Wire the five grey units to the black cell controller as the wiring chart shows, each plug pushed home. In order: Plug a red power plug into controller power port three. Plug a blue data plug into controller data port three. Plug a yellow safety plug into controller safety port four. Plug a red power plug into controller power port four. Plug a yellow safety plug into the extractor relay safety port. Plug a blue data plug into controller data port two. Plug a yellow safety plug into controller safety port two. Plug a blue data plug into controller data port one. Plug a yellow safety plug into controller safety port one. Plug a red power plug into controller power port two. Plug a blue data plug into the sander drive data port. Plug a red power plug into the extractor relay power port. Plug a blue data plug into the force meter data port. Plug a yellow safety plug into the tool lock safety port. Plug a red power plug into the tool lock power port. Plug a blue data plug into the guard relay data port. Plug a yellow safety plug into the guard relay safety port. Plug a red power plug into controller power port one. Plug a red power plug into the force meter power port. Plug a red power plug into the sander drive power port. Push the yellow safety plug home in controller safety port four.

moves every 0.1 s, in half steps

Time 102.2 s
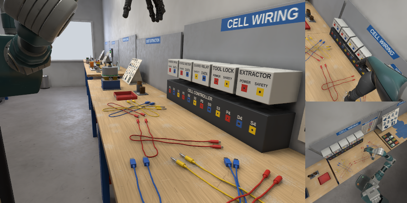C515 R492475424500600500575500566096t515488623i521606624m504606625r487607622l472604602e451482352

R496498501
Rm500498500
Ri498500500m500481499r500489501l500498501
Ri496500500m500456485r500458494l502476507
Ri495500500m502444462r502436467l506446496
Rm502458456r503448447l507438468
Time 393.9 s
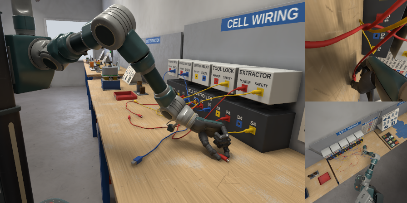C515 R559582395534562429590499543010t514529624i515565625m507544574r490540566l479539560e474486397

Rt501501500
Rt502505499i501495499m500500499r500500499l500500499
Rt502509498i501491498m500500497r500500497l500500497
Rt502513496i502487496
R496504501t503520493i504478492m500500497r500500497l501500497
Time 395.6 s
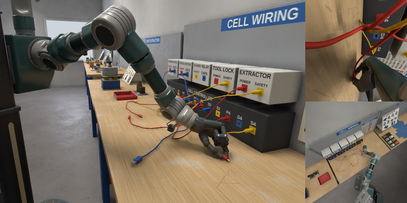C515 R560582395535562429590498543000t515539622i516560625m507545563r490541557l478541551e474487397

R477428509500492502500
R462398516500476500500
R447392529500458500500t503520491i504476489
R446394544500448500500t504523490i505473488
R455400558500442500500
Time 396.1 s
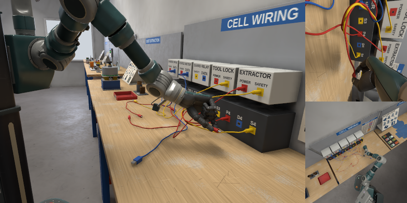C515 R550558402552562441575499566000t515539622i517560625m507545563r490543556l478541551e456468388

R463408569502440500500i504473487
R469416576502438500500i505474487
R474428583500436502500
R478440590500436502500
R486450601500438500500
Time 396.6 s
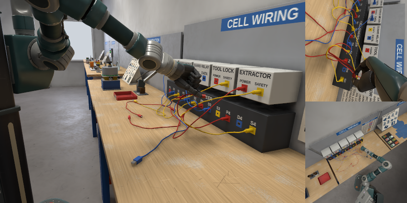C515 R543537425575562479527499596000t514538623i517559625m507545563r490543556l478541551e438465379

R491460608502438500500
R505472615502438500500
R522484616502442500500
R549498608500452500500
R570508594500462500500t505524489i504475488e610570547
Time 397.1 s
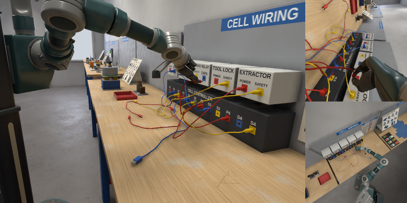C515 R547531455576562520475499597000t514538623i517559625m507545563r490543556l478541551e453478380

R575514568500478500500e594562550
R566512544
R537506521
hold
R498496498502500498500t505521491i504478490
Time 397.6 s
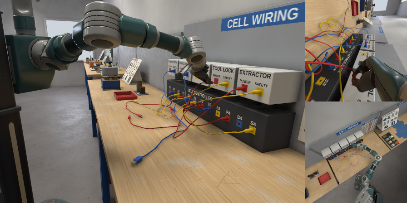C515 R561534466573563527465499594000t515538623i516559625m507545563r490543556l478541551e468487389

Rt504514495i502486494m500500499r500501499l500501499
Rt503509497i501491496
Ri501490497
Rt502509497
hold
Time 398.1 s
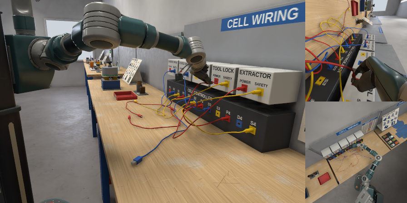C515 R561534466573562528465499594000t516537623i516559625m507545562r490544555l478542550e468487389

Rt501511497i502488496m500500501
hold
hold
hold
hold
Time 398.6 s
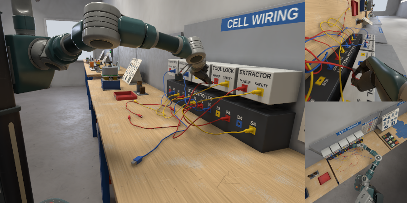C515 R561534466573562528465499594000t516537624i516559625m507545563r490544555l478542550e468487389

hold
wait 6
Rt500512496l500500501
hold
hold
hold
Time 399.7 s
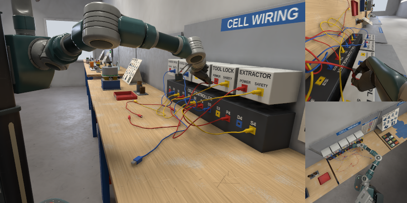C515 R561534466573562528465499594000t515537623i516559625m507545563r490544555l478542551e468487389

hold
hold
hold
hold
hold
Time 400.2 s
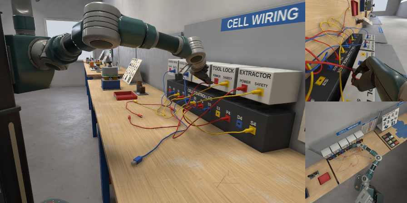C515 R561534466573562528465499594000t515537623i516559625m507545563r490544555l478542551e468487389

hold
R498496500
R502494500498498502500
R504492499498496502500
R504494501500496502500
R504494501
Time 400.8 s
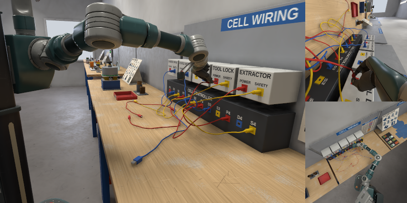C515 R562533466572563529463499593000t515537623i516559625m507545563r490544555l478542551e469487390

R505496503
R505498503
R505498503
R503498504
hold
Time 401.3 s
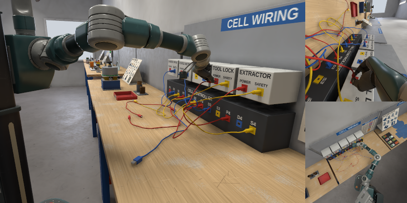C515 R564533466571563530463498593000t515537623i516559625m507545563r490544555l478542551e470488391

R500500502t501513495
Rt501516494i502485495
R502500502t502519492i503482493
Rt502521491i504479491
R502498502t502524489i504476489
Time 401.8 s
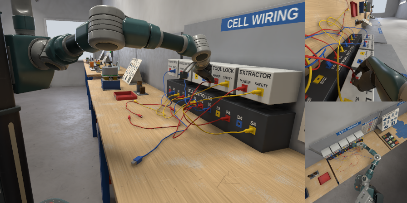C515 R564533466571563530463498593000t515538623i516559625m507545563r490544555l478542551e471488392

R507500503t503526487i505473487
R507500505
R507500507t503525488
R511500506t504525488i504472487
R513502505
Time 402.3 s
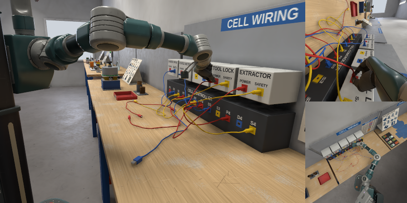C515 R565533467571564530463498593000t515539622i516559625m507545563r490544555l478542551e472489393

R513502505500500498500
hold
hold
R500500502t503523490i505475489
R496500501t501511496i502488496
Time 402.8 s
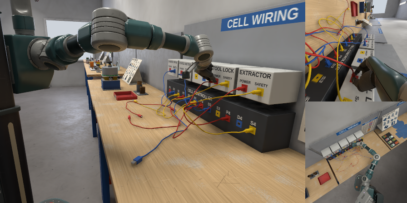C515 R566533467571563530462499593000t515539623i516559625m507545563r490544555l478542551e472489393

R496498501t501500500i501500500
R496498501t500499500i500501500
Rt501499500i500502500
R491496498t500499500i499502500
R468480484500508500500t500497500i500503500
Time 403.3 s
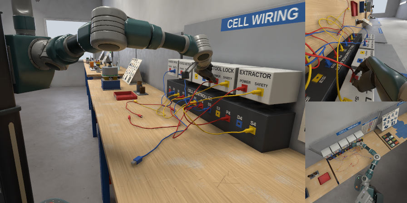C515 R566533467572563530463499593003t515536623i516562625m507545563r490544555l478542551e471488392

R444468466500518500500t500493501i500504500m500498503r500498504l501498503
R426482446500536500500t500493501i500503500m500497505l501497504
R421508432500554500500t500494501m499499509r500498507l500499503
R425524434500562500500r500499503l501498503
R435530440500562500500m500500502l501498503
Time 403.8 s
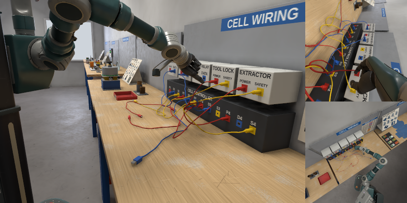C515 R548531451578563501500499600011t515528624i516566625m506543571r490541562l478540555e450467384

R444532444500562500500m500500502r500500502l501498503
R448530445498564500500m500500502l500500502
R448526447498564500500
R451526449498562500500m500501502r500500502l500501501e514444581
R453526450498562498500l500500501
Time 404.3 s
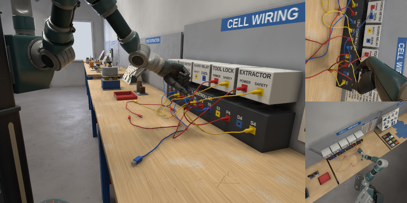C515 R533539435565563458555499583012t515528624i516566625m506543573r490541564l479539558e446446401

R455526450498564498500l500500501e532484555
R455526450498564500500r500499501e533512514
R455528448498564500500e536528495
R454528446498564500500e542528504
R455528448498564500500e544524516
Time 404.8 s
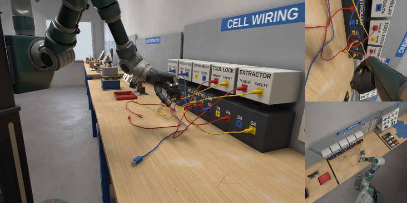C515 R519547419530562428593499538012t515528624i516566625m506544574r490540566l478539559e454447407

R453528448498562500500
R452530444498562500500
R451532439500564500500
R450534435500564502500
R447542431500564502500
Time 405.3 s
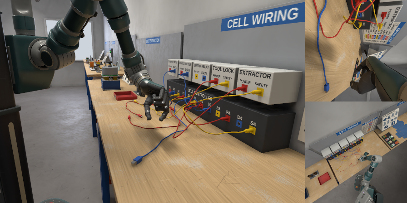C515 R504555402484561423598499479012t515528624i516566625m506544574r490540566l478539559e462453409

R445552430500560500500
R455562442500540500500e538538508
R472562461500520500500e539538512
R486540482500508500500
hold
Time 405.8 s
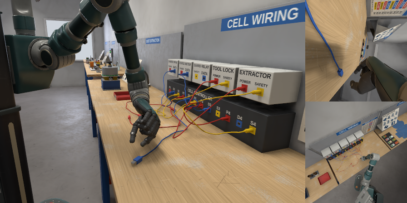C515 R493569389460561431586499449012t515528624i516566625m506544574r490540566l478539559e470462409

hold
hold
R502524500500502500500
R504550499502506500500
R504556499502506500500
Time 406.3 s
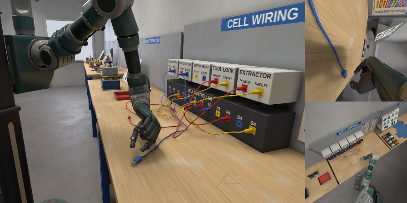C515 R493574389459561433585499447012t515528624i516566625m506544574r490540566l478539559e473467409

R502550502
R498538502
R496526501
R496512501
R496508501
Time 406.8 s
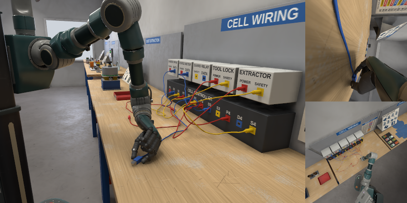C515 R494582389458561433584499446012t514528624i515566625m506544574r490540566l478539559e478475409

Rt501499500
hold
R498506500
R498504500t502499501
R496502501
hold
R496502501t503499500i500501500
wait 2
Rt502502500i500498500
Rt501504500i500496500
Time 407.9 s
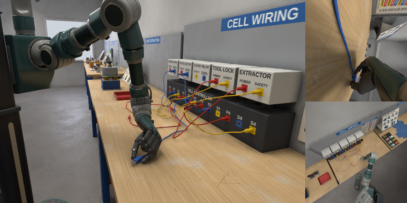C515 R494582389458562433584499446012t514528624i515566625m506544574r490540566l478539559e478474409

hold
Rt501505500i501495500
Rt501504500i501494500
Rt501504500i501494500
Rt501504500i501492499
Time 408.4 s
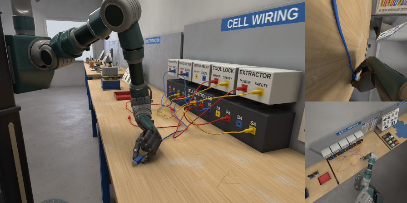C515 R494582389458562433584499446006t514533624i515564626m506544574r490540566l478539559e478474409

Rt500504500i501491499
Rt500505500i501491499
Rt501506498i502490497
Rt503518493i504479492m500500497r500501498l501501498
Rt504528487i506469485r500500497
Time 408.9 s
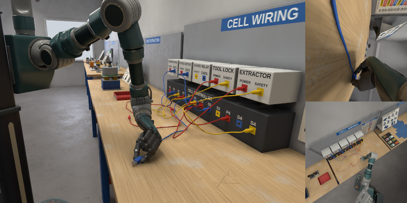C515 R494582389459562433584498446002t515536624i515561626m507544573r490540565l479539558e478474409

Rt504529486i507467484m500500497l501501497
Rt504529487i507466483m500500497r500500497
Rm500500497r500500497l500500498
Rm500500497l500500498
Rm500500497r500500497l500500498
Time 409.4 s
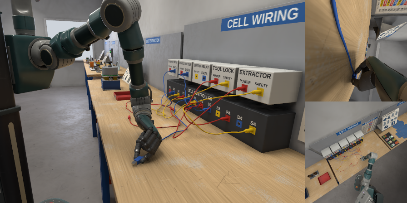C515 R494582389459562433584499446001t515537624i515561626m507544568r490540561l479540555e478474409

R497498505
R502468518502492500500m500500497r500501497l500501498
R511436534500482500500
R523426565498464500500t502522491i505474489m500500497l500501498
R534436589495446503500t502517494i504478492m500500497r499501498l500501498
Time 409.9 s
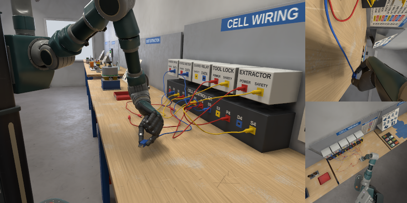C515 R499570399473561426594499465001t515536624i515561626m507544564r491541557l478541552e474466410

R538450594490438502500t502520492i504475490m500501498
R537458590490438500500t502524490i505472488r499501499
R532464585488438500500t503527488i503470485r500502499
R529466582487436498500t507529487i500468483
R528466578487436497500t511529487r500501500
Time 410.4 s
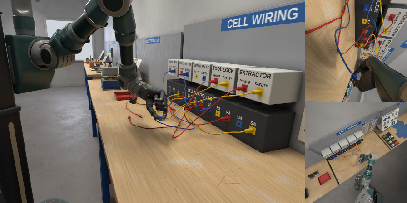C515 R510559422520552417597499523001t509536624i517559626m507545563r490543555l478542551e473462414

R529466574491436496500i505469484
R529466572493436497500t512530486
R528466570497436496500
R530466569502436500500e462454502
R530464569505436503500e452454494
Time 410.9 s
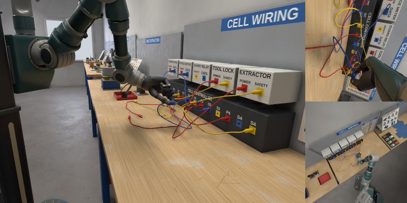C515 R520550443565548441568499574002t518535624i516559626m507545563r490543556l478542551e467453417

R532462569505434505500t503530486i506470485e447462478
R532464569506434507500
R534462569506436511500
R539462572505436513500
R542460575503436514500
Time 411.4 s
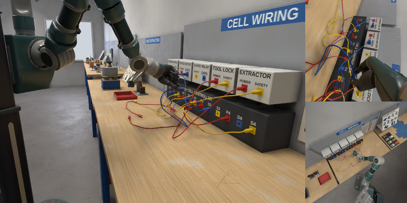C515 R531540465582556489514499599002t519535624i516559626m507545563r490543556l478542551e455448406

R547460578502436512500t500530486i506469485
R557462578500438508500
R567470578499442506500
R571482569501458504500e578638494
R568494553500476502500e568584531
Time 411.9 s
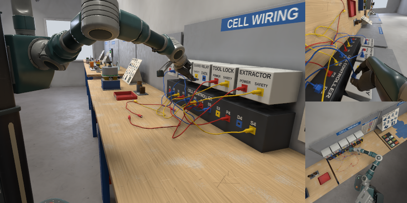C515 R548533485574562527467499594002t518535624i516560626m507545563r490543556l478542551e467481390

R543500530500490500500e542550526
R514500509e519524512
Rt500528487i506470485e504510501
Rt498521492i504478491m500500499
Rt497514495i503484494r500500499
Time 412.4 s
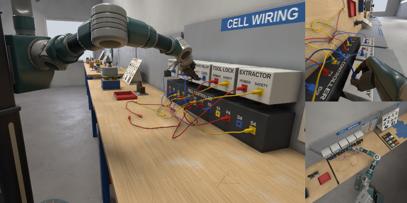C515 R552533487573562528465499594002t516535624i518560626m507545562r490543556l478542551e472487394

hold
Rt501514495
Rt503515495
hold
R498498500
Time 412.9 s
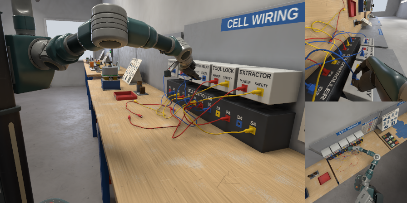C515 R552533487573562528465499594003t513535624i517560626m507545562r490543555l478542551e472487394

R500498502506504501500t504516495m500500501
R501500504515508503500
R500500502517510505500
R502498502518510507500
R500498502513508503500
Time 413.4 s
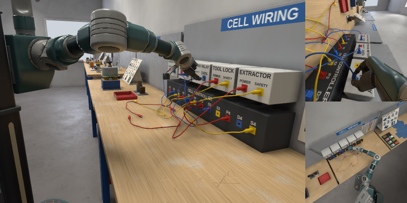C515 R553533488573561531472485595003t514534624i517560626m507545563r490543555l478542551e472490392

hold
hold
Rt505516495i502485495
hold
hold
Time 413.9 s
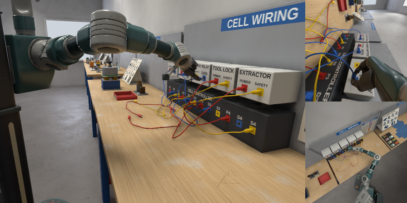C515 R553534488574560531473484595003t516535624i517560626m507545563r490543555l478542551e471491392

R496498499
hold
hold
R498498500
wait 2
R498498500496496499500
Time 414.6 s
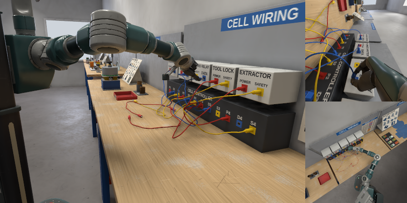C515 R553534488574560531473484595003t516535624i517560626m507545563r490543555l478542551e471490392

R498498500493494495500
R498496500493494495500
R496496501493494495500
R498498502493492495500
R498498502493492495500
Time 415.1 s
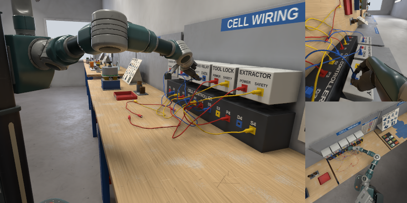C515 R553533488574559532466492594003t516535624i517560626m507545563r490543555l478542551e472490393

R498498500493494495500
R498498500493494497500
R498498500495496497500
R500498502498498498500
R502498502
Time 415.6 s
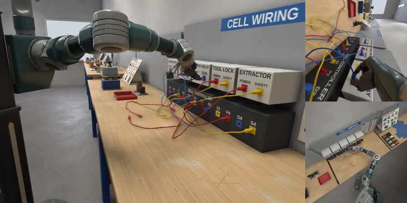C515 R554533488574559532462497592003t516535624i517560626m507545563r490543555l478542551e473490393

R505498503
R505498505
R505498503
R502498502
R502498502t501517495i502483494
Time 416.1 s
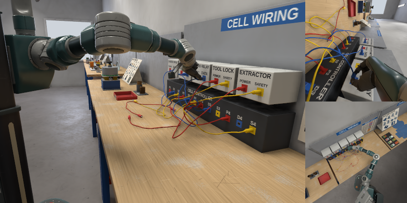C515 R555533489574559532462497592003t517535624i517560626m507545563r490543555l478542551e474491395

R502498502t501520493i502480492
R502498502t501523491i503476490
R505500503t502526489i504474488
R507500503t503528487i506471487
R509500504t503531486i506469485
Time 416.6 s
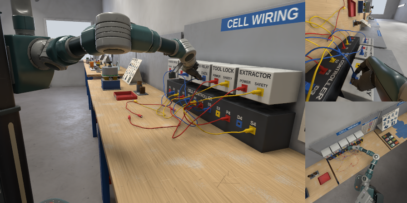C515 R556533489574559532462497592002t517536624i515560626m507545563r490543555l478542551e474491395

R513498505
R513500505t502530486
R513500505
R518500507
R518500507
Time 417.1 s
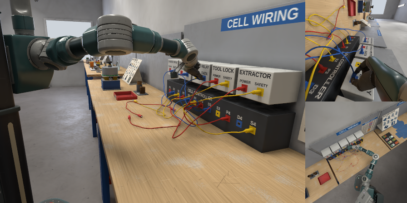C515 R558533489574559532462497592002t517536624i516560626m507545563r490543555l478542551e476492396

hold
hold
R503500504t501518493i503480492
R496500501t500503499i500496499
R496500501t500499500i500501500
Rt501499500i500501500
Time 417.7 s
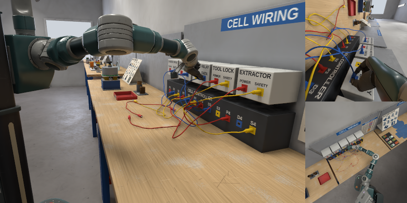C515 R558533490574559532462497592004t517534624i516561626m507545563r490543555l478542551e475492396

R496498501t501499500i500502500
R492494500t501498500i500502500
R468474492t499495499i499505499m500499503r500498502l500499502
R437456482t498495500i499503499m500498504r500498506l500499503
R403454473m500499507r500499505l501498506
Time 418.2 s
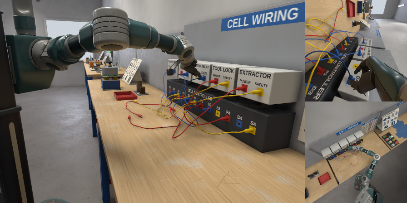C515 R551529488574559532462497592011t517529624i515566626m507544565r490541558l478541552e471487392

R382464471500500498500r500499507l501498505
R372478471498500498500t499500500i500499500l500500502
R374486473m499500502r500499504l500500502
R389490478m499500502
R411492483r500500502e437484470
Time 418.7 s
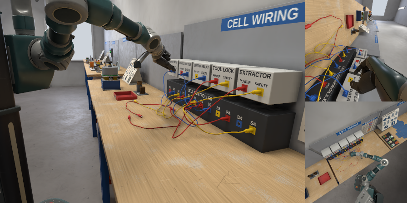C515 R519522481575558531462499593012t515528624i515566625m506543571r490540565l478539557e448471380

R449496492m500500502l500500502e466498482
R484500499m500500502e493506493
R498502502m500500502
Rl501500501
hold
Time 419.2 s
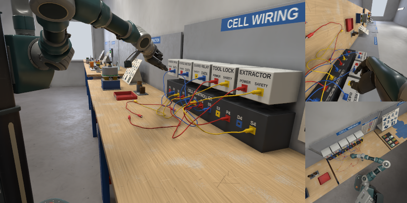C515 R513522479575559531462499593012t515528624i515566625m506543574r490540566l479539560e443470378

hold
R498500502
R500500508502500502500
R499498516509500504500
R498498529517502505500
R498498539524502507500
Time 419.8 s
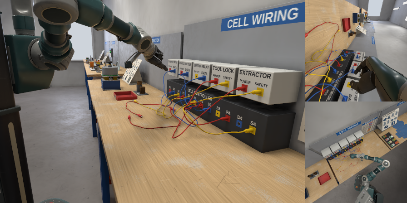C515 R513522483573558535463491592012t515528624i515566625m506543574r490540566l479539560e445473378

R498496549529504510500
R499494557535506513500
R497492566538506517500
R498492572539508519500e559568519
R495494577537512523500e563570528
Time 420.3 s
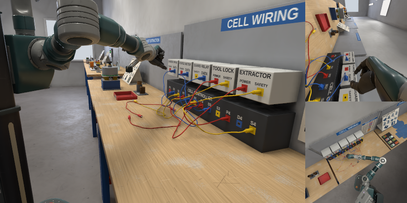C515 R513520499568554550471457586011t515528624i515566625m506543574r490540566l479539560e458487381

R492496581536512525500e568576541
R487500586530512529500e570572553
R483510589525512532500e568560566
R478522592515514536500e569550578
R472536591506514538500e567540588
